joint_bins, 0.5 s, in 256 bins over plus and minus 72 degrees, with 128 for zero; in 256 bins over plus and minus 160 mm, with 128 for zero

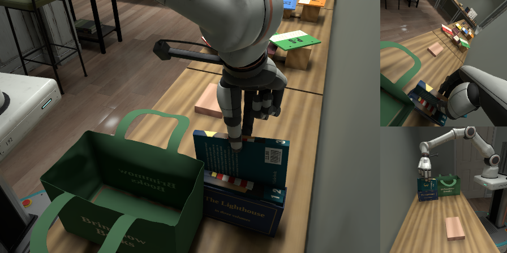R joints 10 40 69 6 81 -128, 730 -29 230, 10 -20 -98, 13 97 -18, 11, tips 21 52 176, 34 84 177, 9 84 177, -14 62 79, -31 59 72. Torso joints 572. Base. Camera 728 -477 631, -16 75 -65, 98 21 0

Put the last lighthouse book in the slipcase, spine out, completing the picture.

129 136 118 126 136 127 0 128 128 128 128 128 128 128 128 128 128 128 128 128 128 128 128 128 128 128
